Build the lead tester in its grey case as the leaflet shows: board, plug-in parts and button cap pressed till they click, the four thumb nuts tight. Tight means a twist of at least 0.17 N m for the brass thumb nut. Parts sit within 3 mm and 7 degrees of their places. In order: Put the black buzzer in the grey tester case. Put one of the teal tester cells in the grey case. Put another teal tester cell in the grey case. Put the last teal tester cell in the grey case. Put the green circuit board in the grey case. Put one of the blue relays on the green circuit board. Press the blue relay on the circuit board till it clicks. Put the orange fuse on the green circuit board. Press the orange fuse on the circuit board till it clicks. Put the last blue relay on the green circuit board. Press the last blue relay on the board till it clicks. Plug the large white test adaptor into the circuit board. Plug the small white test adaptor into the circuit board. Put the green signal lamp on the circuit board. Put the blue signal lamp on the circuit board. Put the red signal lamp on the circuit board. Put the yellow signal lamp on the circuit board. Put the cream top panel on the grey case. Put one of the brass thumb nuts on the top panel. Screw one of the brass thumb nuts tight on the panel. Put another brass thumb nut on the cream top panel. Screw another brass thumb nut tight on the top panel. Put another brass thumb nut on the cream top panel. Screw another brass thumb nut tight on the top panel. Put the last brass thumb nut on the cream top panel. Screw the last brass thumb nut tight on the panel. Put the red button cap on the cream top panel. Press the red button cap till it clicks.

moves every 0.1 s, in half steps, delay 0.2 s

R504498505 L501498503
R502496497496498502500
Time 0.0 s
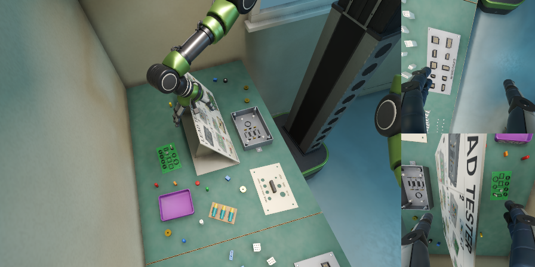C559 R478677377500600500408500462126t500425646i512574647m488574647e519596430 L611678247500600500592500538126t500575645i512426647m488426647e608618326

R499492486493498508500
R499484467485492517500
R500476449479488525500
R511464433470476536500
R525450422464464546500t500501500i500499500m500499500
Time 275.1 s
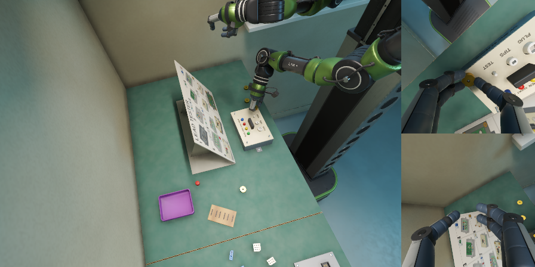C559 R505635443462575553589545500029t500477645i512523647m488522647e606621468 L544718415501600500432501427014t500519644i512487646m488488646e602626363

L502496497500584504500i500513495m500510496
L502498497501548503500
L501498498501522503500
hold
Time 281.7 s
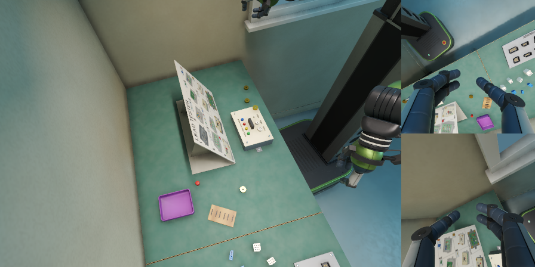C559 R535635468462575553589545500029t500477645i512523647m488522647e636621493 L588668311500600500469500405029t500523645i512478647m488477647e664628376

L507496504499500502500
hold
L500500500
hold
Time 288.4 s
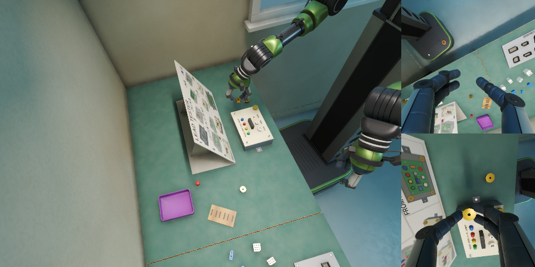C559 R522709413500600499598500522017t500482645i512517647m488516647e605630466 L589667311500600500469500405029t500523645i512478647m488477647e664628376

R499522495
Rm500497499
R501502503t500504499
hold
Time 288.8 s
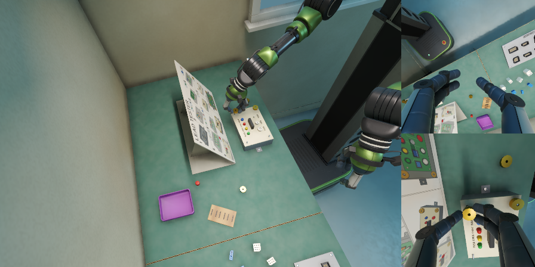C559 R520714408500600499597500525017t500482645i512517647m488517647e601630463 L589667311500600500469500405029t500523645i512478647m488477647e664628376

hold
Ri500497499
hold
hold
hold
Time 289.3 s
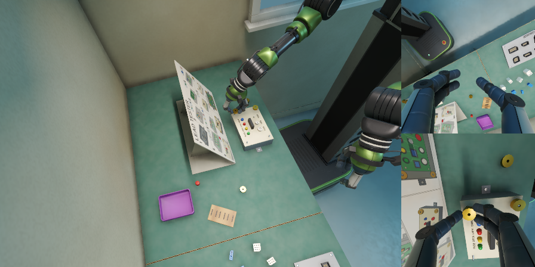C559 R520714408500600499597501525017t500482645i512517647m488517647e601630463 L589667311500600500469500405029t500523645i512478647m488477647e664628376

R499500502
R496502502498498499500
hold
hold
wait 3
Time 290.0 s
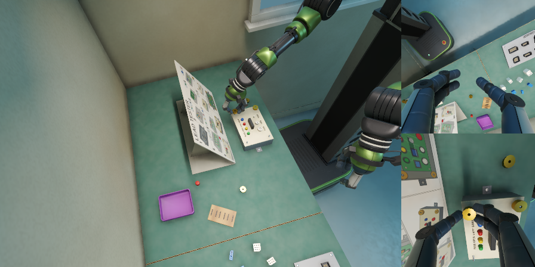C559 R519715408500600498596500526017t500482645i512517647m488517647e601630463 L589667311500600500469500405029t500523645i512478647m488477647e664628376

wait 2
R502506501
R502512501
R502516501
R502514501
R502510501
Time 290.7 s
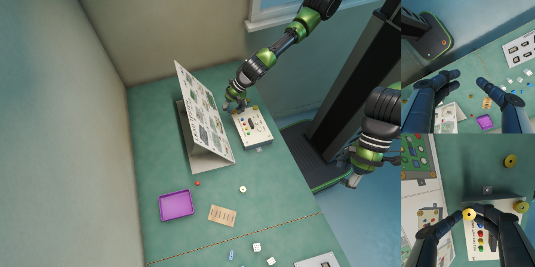C559 R519717408500600498596500526017t500482645i512517647m488517647e600630463 L589667311500600500469500405029t500523645i512478647m488477647e664628376

hold
hold
hold
R504500500503526499500t500508498i500493498m500494498
R504498500504556500500t500513495i500489496m500489496
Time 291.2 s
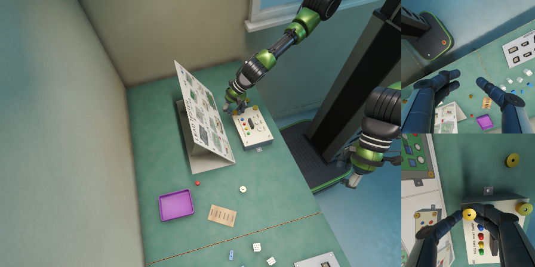C559 R519718408500600498596500526017t500483645i512517647m488517647e600629462 L589667311500600500469500405029t500523645i512478647m488477647e664628376

R504500500504592500500t500518493i500486495m500487495
R504500500503618499500t500518492
R504498500500634500500m500490496
R503498499502642501500
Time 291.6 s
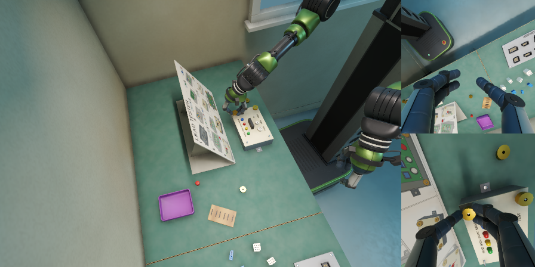C559 R519718408501600500600499492015t500483645i512515646m488514646e596629458 L589667311500600500469500405029t500523645i512478647m488477647e664628376

R503498499502642501500
R503498499503642499500
R503498499501642498500
R503498499501642498500
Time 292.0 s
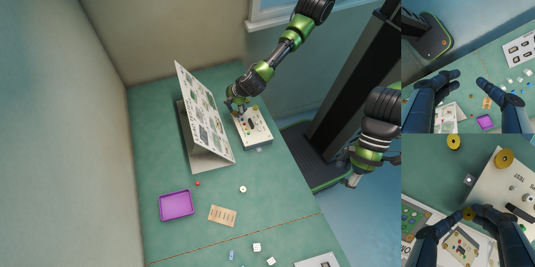C559 R519718408500600499561499421014t500483645i512515646m488514646e586625448 L589667311500600499469499405029t500523645i512478647m488477647e664628376

R503498499501642498500
R501498498501642498500
R501498498501642498500
R501498498499642497500
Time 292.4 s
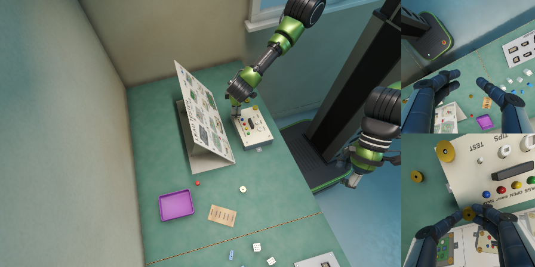C559 R519718408499600500482499402014t500483645i512515646m488514646e573619439 L589667311500600499469499405029t500523645i512478647m488477647e664628376

R501498498498642499500
R501498498498644499500
R499498497498644499500
R499498497498644499500
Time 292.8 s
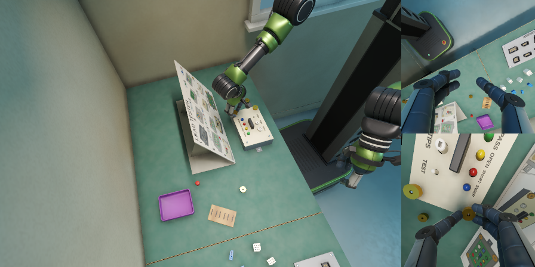C559 R520718408499600500415499447014t500483645i512515646m488514646e565616440 L589667311500600500469500405029t500523645i512478647m488477647e664628376

R498498499498642499500
R498498499497642501500
R498498499497642501500
R498498499497642501500
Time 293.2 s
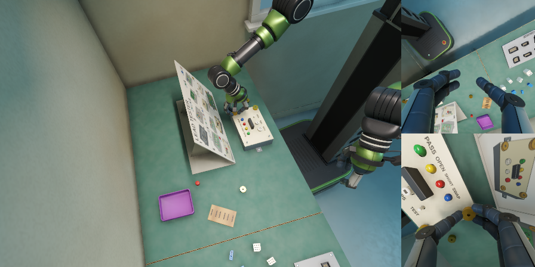C559 R520718408500600501404499528014t500483645i512515646m488514646e571621449 L589667311500600500469500405029t500523645i512478647m488477647e664628376

R497498501497642501500
R499498502496644502500
R499498502498644503500
R499498502498640503500
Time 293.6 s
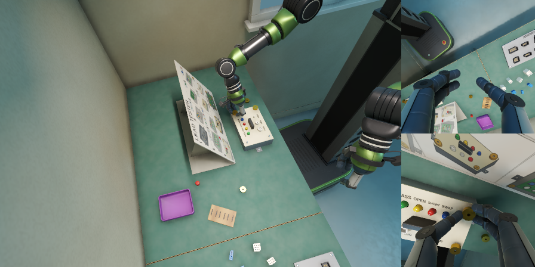C559 R520718408501600501456499590014t500483645i512515646m488514646e585627457 L589667311500600500469500405029t500523645i512478647m488477647e664628376

R499498502498622503500
R499498502496592502500t500513495i500491497m500493498
R501498503496534502500t500505498i500497499m500498499
R501498503499474502500t500499500i500501500m500501500
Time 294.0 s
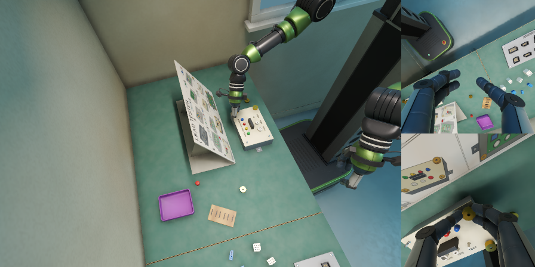C559 R520718408501600501533499594014t500483645i512515646m488514646e596629462 L589667311500600500469500405029t500523645i512478647m488477647e664628376

R501498503500418500500t500498500i500502500m500502500
R501498503500382500500t500497500i500503500m500503500
R500500500498362499500t500497500i500504500m500504500
R500498500498354499500
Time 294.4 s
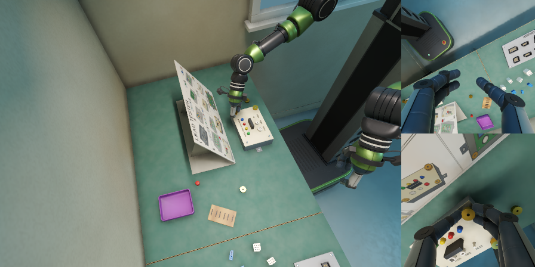C559 R520718408501600501517499599019t500480645i512517646m488516646e592628461 L589667311500600500469500405029t500523645i512478647m488477647e664628376

R501498498498354499500
R500496500498354499500i500502500m500502500
R503496499501354498500m500502500
R500496500501354498500
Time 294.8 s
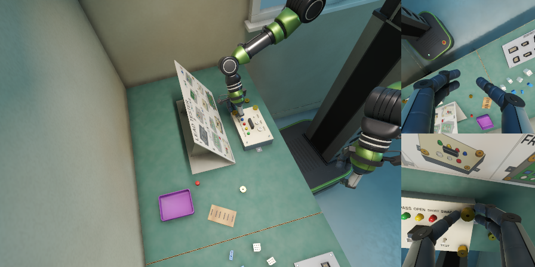C559 R519718408499600500437499577025t500477645i512520647m488519646e577624454 L589667311500600500469500405029t500523645i512478647m488477647e664628376

R503496499501354498500i500501500
R502496501501354498500m500501500
R503496499503354499500
R503496499503354499500
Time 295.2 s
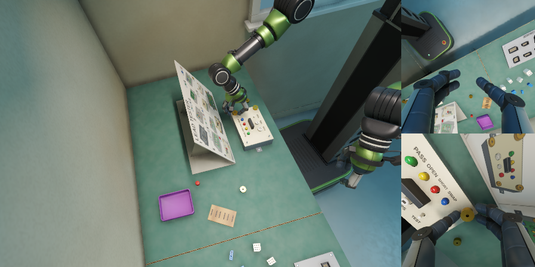C559 R519718408499600499400499502027t500477645i512521647m488521646e566617444 L589667311500600500469500405029t500523645i512478647m488477647e664628376

R503496499504354500500
R502498501502354501500
R502498501502354501500
R502498501502354501500
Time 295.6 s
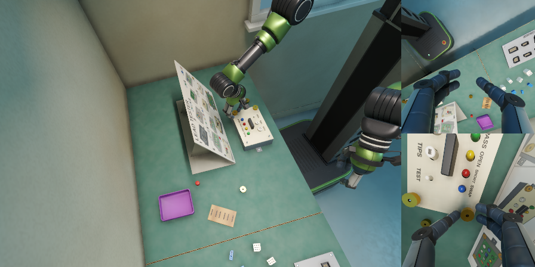C559 R519718408500600499434499425027t500477645i512522647m488522646e568616438 L589667311500600500469500405029t500523645i512478647m488477647e664628376

R502498501501354503500
R502498501501354503500
R501498503501354503500
R502498501501354503500
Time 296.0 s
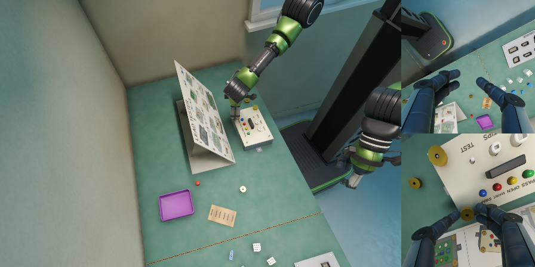C559 R520718408501600499514499401027t500477645i512522647m488522646e580623443 L589667311500600500469500405029t500523645i512478647m488477647e664628376

R501500503498354503500
R502500501498356503500
R502498501498364503500
R502498501498372503500
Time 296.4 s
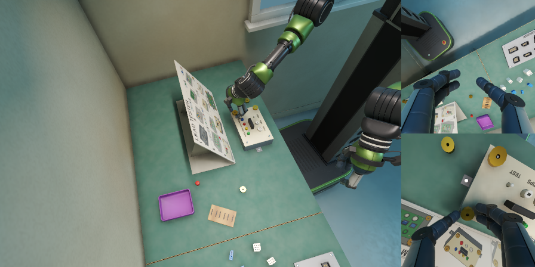C559 R520718408502600500585499447027t500477645i512522647m488522646e592628454 L589667311500600500469500405029t500523645i512478647m488477647e664628376

R500498500496386502500t500508500i500495500m500493500
R500498500496402502500t500510500m500490500
R498496499496428502500t500499500i500495500m500496500
R500498500496458502500i500495500m500496500
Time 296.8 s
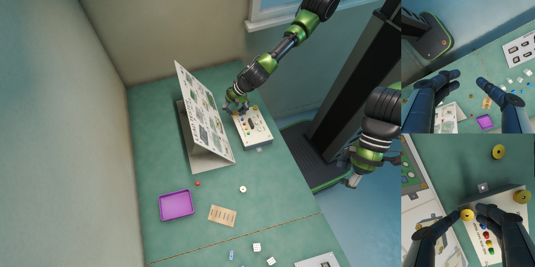C559 R520718408501600501598498518023t500479646i512520647m488519646e599629461 L589667311500600500469500405029t500523645i512478647m488477647e664628376

Ri500495500m500501500
Rt500506498i500498499m500498499
Rt500513496i500494497m500494497
Rt500518494i500490495m500489496
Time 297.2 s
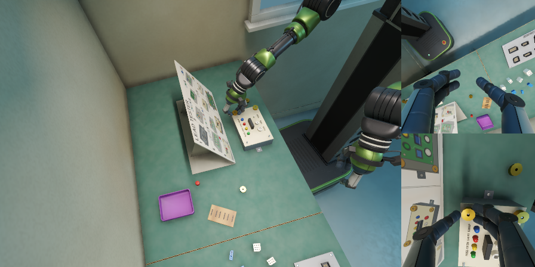C559 R520718408500600500591500542021t500478646i512516647m488515647e600630463 L589667311500600500469500405029t500523645i512478647m488477647e664628376

R502498501500514500500i500489496
R503498502500540500500t500511496i500491497m500491497
R504498500500568500500
R503498499500594500500t500512496
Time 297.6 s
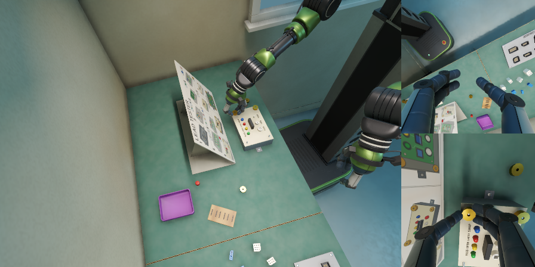C559 R519718408500600500592500538015t500483645i512515646m488515646e600629463 L589667311500600500469500405029t500523645i512478647m488477647e664628376

R503498499500610500500t500514495i500490496m500490496
R502498501502626501500t500516494i500489496m500489496
R502498501502636501500t500517493
R503498499502644501500m500489496
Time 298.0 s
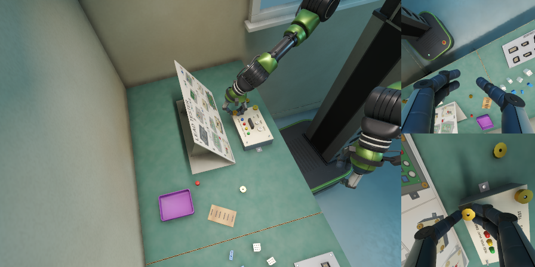C559 R520718408501600499599499485015t500482645i512514646m488514646e595629458 L589667311500600500469499405029t500523645i512478647m488477647e664628376

R503498499502646501500
R501498498503646499500
R501498498501646498500
R501498498501646498500
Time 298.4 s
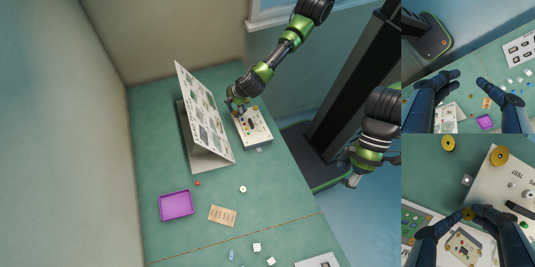C559 R519718408500600499555499416015t500482645i512514646m488513646e584625446 L589667311500600500469499405029t500523645i512478647m488477647e664628376

R501498498501646498500
R501498498501646498500
R500498500499648497500
R500498500499648497500
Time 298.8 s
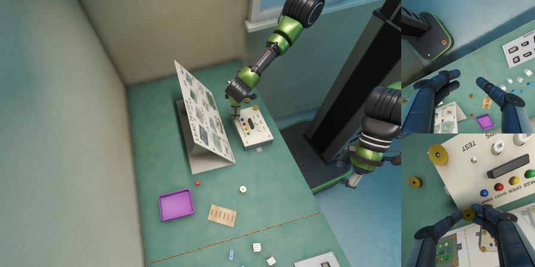C559 R520718408499600500472499404015t500482645i512514646m488513646e571618438 L589667311500600499469499405029t500523645i512478647m488477647e664628376

R500498500498648499500
R500498500498646499500
R500498500498646499500
R500498500498648499500
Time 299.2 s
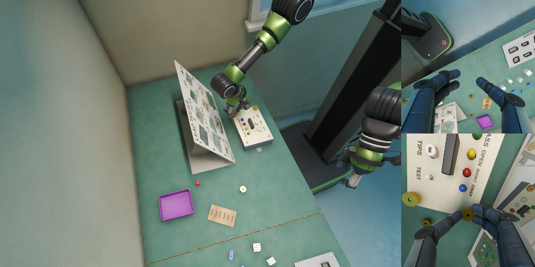C559 R520718408499600501409499459015t500482645i512514646m488513646e565616441 L589667311500600500469500405029t500523645i512478647m488477647e664628376

R500498500498648499500
R500498500497648501500
R500498500497646501500
R500498500497648501500
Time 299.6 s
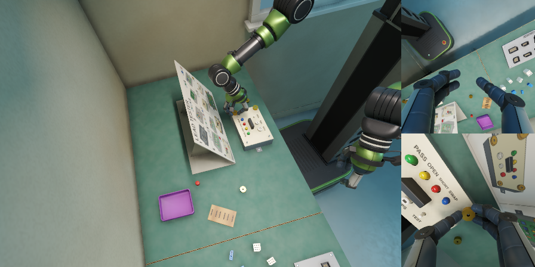C559 R520718408500600502410499543015t500482645i512514646m488514646e573622451 L589667311500600500469500405029t500523645i512478647m488477647e664628376

R500498500496648502500
R500498500496648502500
R502498501498642503500
R502498501496624502500
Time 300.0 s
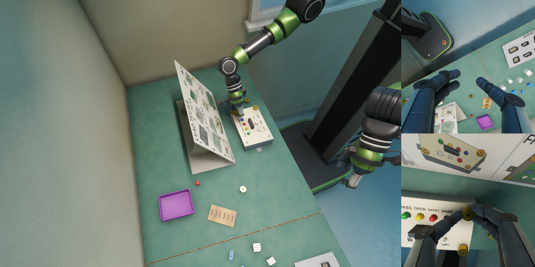C559 R520718408501600502475499597015t500482645i512514646m488514646e588628459 L589667311500600500469500405029t500523645i512478647m488477647e664628376

R500498500498594503500t500513495i500492497m500491496
R500498500496536502500t500504499i500497499m500497499
R502498501499476502500t500499500i500501500m500501500
R501498503499418502500t500498500i500502500m500502500
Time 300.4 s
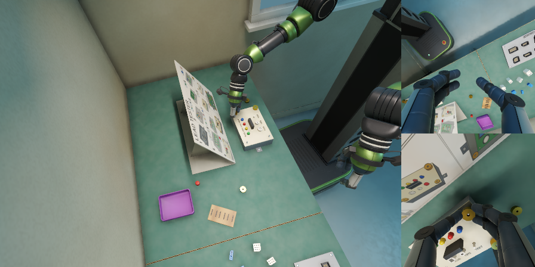C559 R520718408501600501541499591015t500482645i512515646m488514646e597629462 L589667311500600500469500405029t500523645i512478647m488477647e664628376

R501500503500382500500t500497500i500503500m500503500
R500500500500362500500t500498500m500503500
R500498500498356499500
R501496498498354499500t500499500
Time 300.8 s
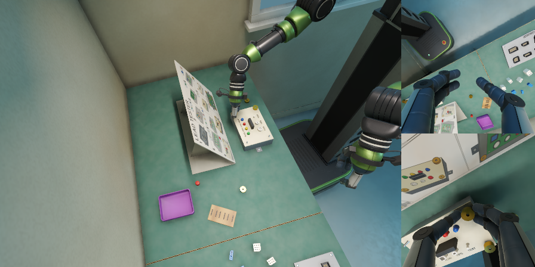C559 R520718408500600501496499600021t500478645i512518646m488517646e589628459 L589667311500600500469500405029t500523645i512478647m488477647e664628376

R502496501499354497500
R503496499501354498500t500501500i500503500m500503500
R503496499502354497500t500500501
R503496499504354498500t500500501m500503500
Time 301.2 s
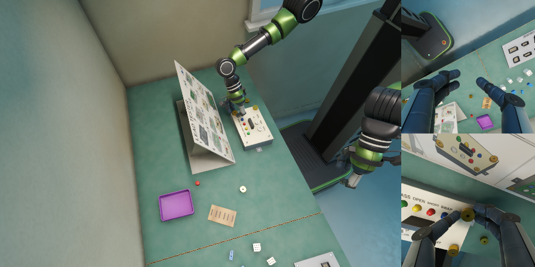C559 R519718408499600500421499562024t500477645i512519646m488518646e574622452 L589667311500600500469500405029t500523645i512478647m488477647e664628376

R502496501504354498500t500499500
R503498502503354499500
R503498502503354499500
R503498502503354499500
